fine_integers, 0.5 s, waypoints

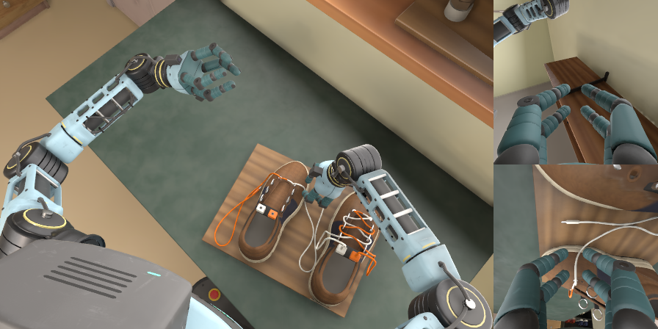R 481 -74 85, -6 30 -95, -98 -21 0, 19, tips 19 -18 131, 19 18 131, -19 18 131, -19 -18 131. L 509 156 402, 17 -91 38, 98 18 0, 15, tips 19 16 131, 19 -16 131, -19 -16 131, -19 16 131. Base. Camera 149 -127 1025, 31 23 -92, 48 -88 -6
48142,-7382,8549,-22764,18296,3561,1931,1857,-1782,13136,1857,1769,13130,-1857,1767,13131,-1857,-1768,13131,50865,15625,40169,8157,9783,-12159,1515,1857,1561,13115,1857,-1574,13094,-1857,-1577,13095,-1857,1572,13093,0,0,0

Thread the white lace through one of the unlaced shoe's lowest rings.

48024,-6994,7139,-22824,18255,3571,1906,1857,-1750,13112,1857,1759,13135,-1857,1757,13136,-1857,-1757,13136,50866,15624,40165,8158,9782,-12160,1525,1857,1579,13120,1857,-1606,13105,-1857,-1606,13105,-1857,1602,13103,0,-2,1
